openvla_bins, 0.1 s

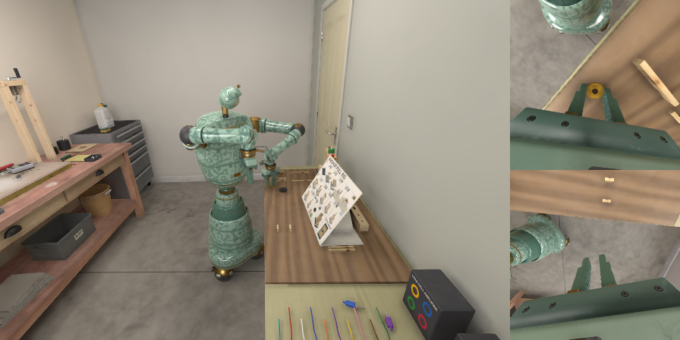R -23 46 1090, 5 91 42, 28 39 -88, 17. L 105 100 1559, 5 91 42, 88 -23 41, 30. Base. Camera 765, -5 -91 -41

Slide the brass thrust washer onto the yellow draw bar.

128 128 128 128 128 128 39 132 119 125 128 123 126 46 128 128 128
